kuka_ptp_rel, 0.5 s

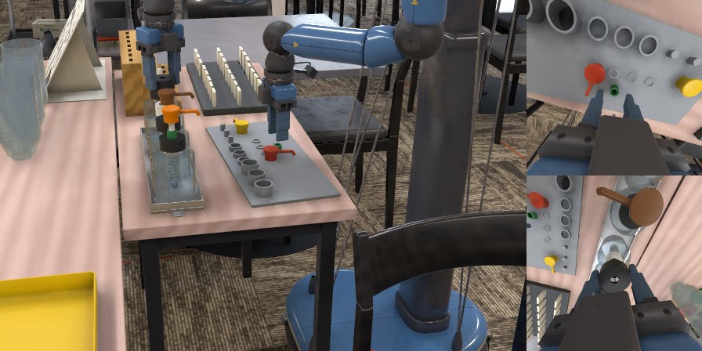R joints -24 29 71 0 -100 -96, 563 0 191, 0 0 -100, 87 50 0, 52. L joints -42 -8 96 0 -88 52, 303 12 55, 0 0 -100, 17 -99 0, 38. Torso joints 828. Base. Camera 664 1560 697, -19 -88 -43, -98 20 1

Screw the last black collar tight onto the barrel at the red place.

R: PTP_REL {A1 -0.01, A2 -0.08, A3 -5.99, A4 0.00, A5 6.07, A6 0.01}
R: GRIP(42.6)
L: PTP_REL {A1 -0.04, A2 1.01, A3 -6.27, A4 -0.01, A5 5.27, A6 0.03}
